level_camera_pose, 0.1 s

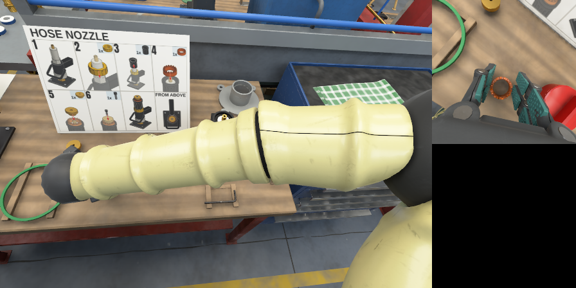R -240 565 226, -16 92 36, 90 -1 43, 44. Camera 599, 10 84 54, 99 -11 0
R440641307484592536590499543044

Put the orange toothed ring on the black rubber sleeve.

R440639307484592536590499543034
